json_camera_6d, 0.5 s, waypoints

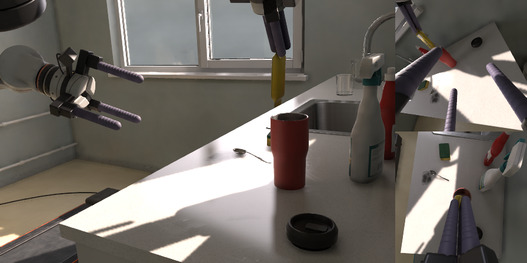R 163 -166 782, 33 68 66, 85 -52 12, 9. L -131 -46 769, 93 33 -16, -33 59 -73, 100. Camera 350, -6 -96 -26
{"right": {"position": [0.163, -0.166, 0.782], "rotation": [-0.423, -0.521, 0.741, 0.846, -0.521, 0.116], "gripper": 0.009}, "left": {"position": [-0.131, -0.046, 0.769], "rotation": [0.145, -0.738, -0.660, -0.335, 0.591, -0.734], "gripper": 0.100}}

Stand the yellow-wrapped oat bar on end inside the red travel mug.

{"right": {"position": [0.177, -0.168, 0.788], "rotation": [-0.416, -0.477, 0.775, 0.807, -0.586, 0.072], "gripper": 0.008}, "left": {"position": [-0.131, -0.046, 0.769], "rotation": [0.144, -0.738, -0.660, -0.335, 0.591, -0.734], "gripper": 0.100}}
